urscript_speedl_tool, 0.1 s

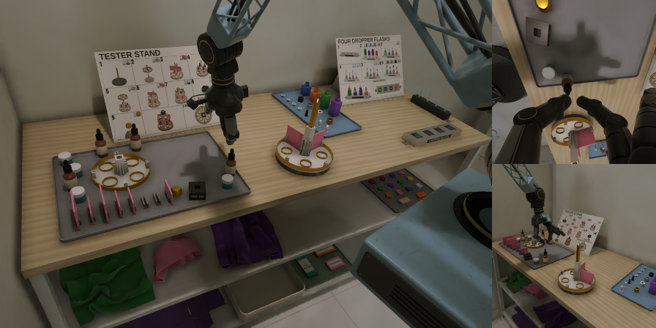R 2 532 849, 13 98 16, -34 -11 93, 8, tips 0 -17 176, 30 122 159, 0 15 178, -30 125 157. Camera 684, 6 60 80, 99 -10 0

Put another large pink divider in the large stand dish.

speedl(in_tool([0.272, -0.032, -0.028, -0.26, 0.19, -1.19]), a=5)
rq_move(242)
set_thumb([0.000, 0.000, 0.000])
set_index([0.000, 0.000, 0.000])
set_middle([0.000, 0.000, 0.000])
set_ring([0.000, 0.000, 0.000])
